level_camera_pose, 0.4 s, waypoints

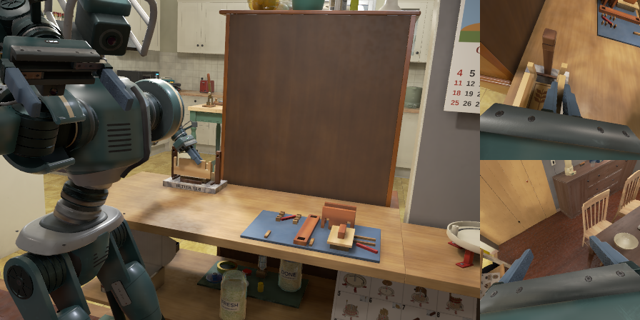R -197 53 520, 63 50 -59, -69 2 -72, 110. L -154 399 1698, 66 72 -23, -32 0 -95, 11. Base. Camera 1324, 1 22 98, 100 -5 0
R451513380563550441431502428110 L461600675566572477468500405011 B500500500

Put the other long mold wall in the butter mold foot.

L461602675566572477467500406000
